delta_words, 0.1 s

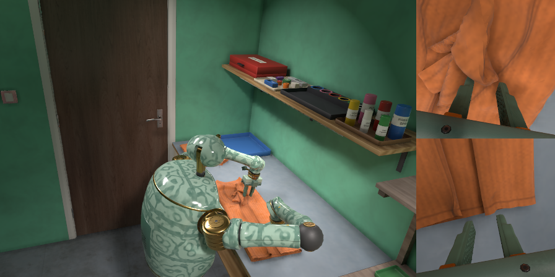R 379 1020 1123, 21 97 8, 91 -22 34, 32. L 289 1071 1566, -16 99 -6, 92 17 35, 32. Base. Camera 1107, 2 42 91, 100 -5 0

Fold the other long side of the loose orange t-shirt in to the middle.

R right 0 L right 0 tipaway 0 close 2 B500500500
